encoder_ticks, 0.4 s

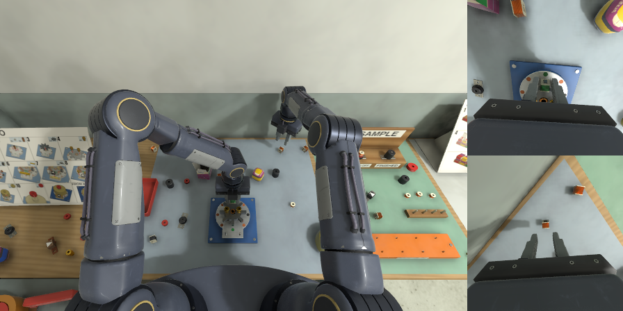R joints -2 75 -10 36 -11 69 42, 680 -204 885, 0 0 -100, -63 -78 0, 31. L joints -10 62 19 100 -56 43 71, 423 3 851, -1 0 -100, 0 -100 0, 26. Torso joints 584. Base. Head 0 52. Camera 50 -1 1590, 61 0 -79, 0 -100 0
2027,2899,1936,2463,1921,2832,2531,31,1930,2751,2259,3190,1407,2541,2853,26,584,0,0,2048,2049,2640

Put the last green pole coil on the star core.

2027,2899,1936,2462,1921,2833,2531,31,1931,2740,2266,3191,1417,2552,2845,33,584,0,0,2048,2048,2640
